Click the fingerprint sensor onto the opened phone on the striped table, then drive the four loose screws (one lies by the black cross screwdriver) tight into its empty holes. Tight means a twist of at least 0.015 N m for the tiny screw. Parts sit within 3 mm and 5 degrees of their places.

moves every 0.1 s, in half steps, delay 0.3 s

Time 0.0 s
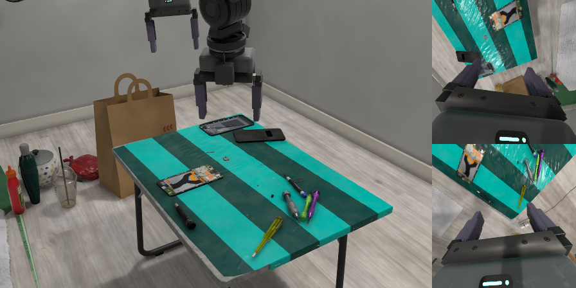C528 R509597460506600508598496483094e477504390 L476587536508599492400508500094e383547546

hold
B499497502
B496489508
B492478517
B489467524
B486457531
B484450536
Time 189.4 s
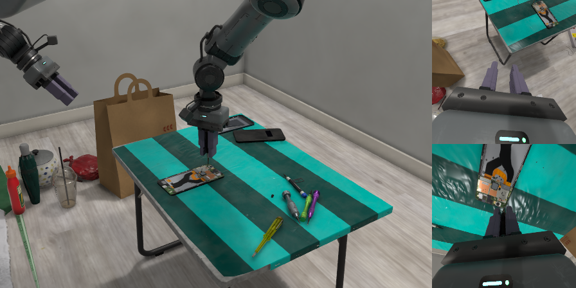C528 R497652519500600500414500551013e529538468 L403628553569572495493500400029e282559544

R496530493502522499500
R496524493
R496516493499502498500
R496506495
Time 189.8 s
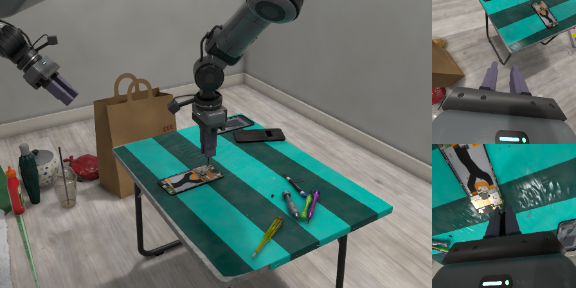C528 R497652519499600500457500590013e529539467 L403628553569572495493500400029e282559544

R496496495
R496492495
R499492498
hold
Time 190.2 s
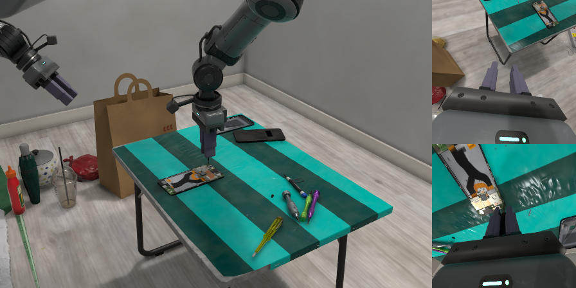C528 R497651519501600500460500592013e529538467 L402628553569572495493500400029e282559544

hold
R500502500
hold
hold
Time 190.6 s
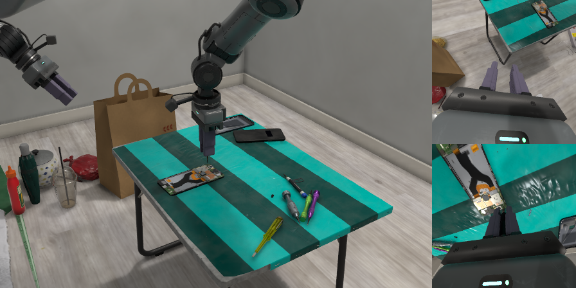C528 R496650519500600500460500592013e529537467 L402628553569572495493500400029e282559544

hold
hold
hold
R500498500500494500500
R499496498500486500500
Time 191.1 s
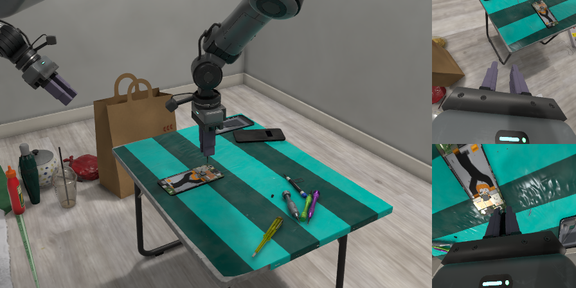C528 R496650519500600500460500592013e529537467 L402628553569572495493500400029e282559544

R501496496500468500500
R500496494500448500500
R498496492500426500500
R497498490500412500500
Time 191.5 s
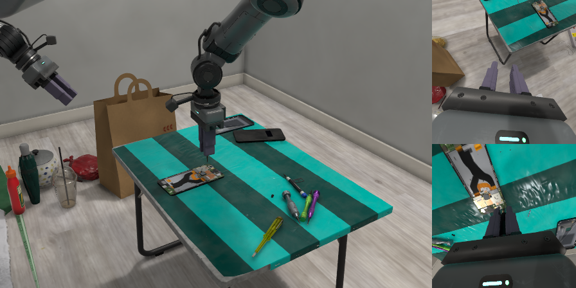C528 R496650518500600500453500588013e530536467 L402628553569572495493500400029e282559544

R497498490500404500500
R497500490498402501500
R499500490498402501500
R498500488500400500500
